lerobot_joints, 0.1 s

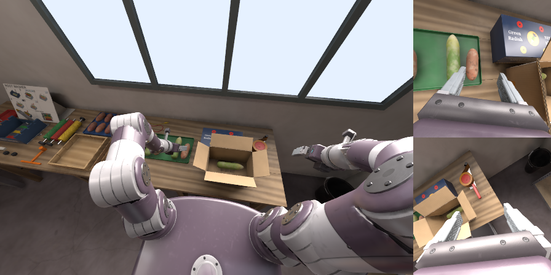R joints 41 -7 2 138 32 27 135, 331 -353 422, 45 -8 -89, -34 -94 -9, 94. L joints 23 14 69 79 105 29 47, 469 246 171, 53 -29 -80, -23 -95 19, 72. Torso joints 838. Base. Head 8 53. Camera 15 10 906, 60 8 -80, 14 -99 0
{"right_j1.pos": 40.9, "right_j2.pos": -6.8, "right_j3.pos": 2.0, "right_j4.pos": 137.8, "right_j5.pos": 31.6, "right_j6.pos": 26.7, "right_j7.pos": 134.5, "right_grip.pos": 100, "left_j1.pos": 22.7, "left_j2.pos": 14.4, "left_j3.pos": 69.2, "left_j4.pos": 79.1, "left_j5.pos": 105.0, "left_j6.pos": 29.1, "left_j7.pos": 47.1, "left_grip.pos": 76, "t1.pos": 837.5, "forward.pos": 0.0, "left.pos": 0.0, "turn_left.pos": 0.0, "pan.pos": 7.9, "tilt.pos": 52.7}

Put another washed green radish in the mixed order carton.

{"right_j1.pos": 40.9, "right_j2.pos": -6.8, "right_j3.pos": 2.0, "right_j4.pos": 137.8, "right_j5.pos": 31.5, "right_j6.pos": 26.7, "right_j7.pos": 134.6, "right_grip.pos": 100, "left_j1.pos": 22.7, "left_j2.pos": 15.8, "left_j3.pos": 80.9, "left_j4.pos": 64.6, "left_j5.pos": 122.5, "left_j6.pos": 22.3, "left_j7.pos": 34.8, "left_grip.pos": 76, "t1.pos": 837.5, "forward.pos": -0.1, "left.pos": 0.0, "turn_left.pos": 0.0, "pan.pos": 7.9, "tilt.pos": 52.7}
